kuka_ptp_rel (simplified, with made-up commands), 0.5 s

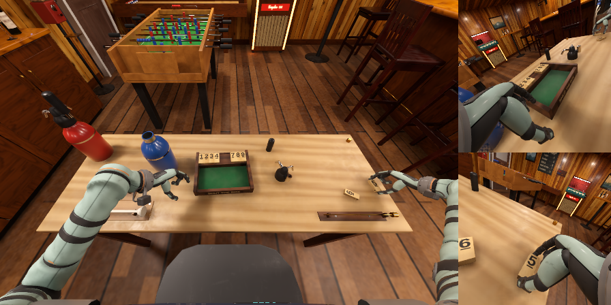R joints 12 47 34 57 105 -95 -11, 397 -589 15, -1 42 -91, 100 3 0, 30, tips 13 10 104, 13 68 105, 5 37 59. L joints 5 37 -8 134 81 -90 46, 351 161 91, -18 -38 -91, -90 43 0, 37, tips 13 -5 104, 13 -73 105, 5 -37 62. Torso joints 244. Base. Head 0 46. Camera 136 -1 581, 60 0 -80, 0 -100 0

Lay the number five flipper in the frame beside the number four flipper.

R: PTP_REL {A1 -1.41, A2 1.55, A3 0.01, A4 3.98, A5 2.10, A6 -1.61, A7 4.41}
R: GRIP(14.7)
R: SET_middle({middle_x 0.0, middle_y 0.1, middle_z -2.8})
